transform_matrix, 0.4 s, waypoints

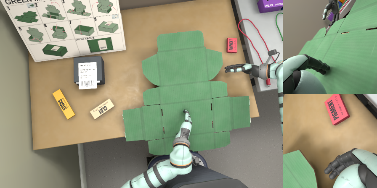R 583 -201 901, 5 100 -5, 42 -6 -91, 31, tips 13 18 105, 18 61 105, 4 61 105. L 395 23 839, 36 0 -93, -83 45 -32, 81, tips 12 12 102, 18 -89 104, 4 -91 105. Base. Camera 354 203 1810, 20 -3 -98, -15 -99 0
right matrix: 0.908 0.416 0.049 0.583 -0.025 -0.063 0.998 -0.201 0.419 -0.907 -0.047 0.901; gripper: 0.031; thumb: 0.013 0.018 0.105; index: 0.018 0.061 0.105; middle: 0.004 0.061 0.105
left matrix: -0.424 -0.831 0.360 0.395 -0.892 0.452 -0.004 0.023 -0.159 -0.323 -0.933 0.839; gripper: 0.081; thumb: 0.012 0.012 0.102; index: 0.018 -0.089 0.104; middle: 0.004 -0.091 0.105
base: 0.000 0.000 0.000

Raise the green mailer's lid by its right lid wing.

right matrix: 0.908 0.416 0.047 0.585 -0.022 -0.062 0.998 -0.176 0.418 -0.907 -0.047 0.898; index: 0.018 0.062 0.106
left matrix: -0.420 -0.833 0.361 0.396 -0.894 0.448 -0.005 0.024 -0.158 -0.325 -0.933 0.835; gripper: 0.074; thumb: 0.015 0.007 0.104; middle: 0.004 -0.088 0.106
base: 0.000 0.001 0.000
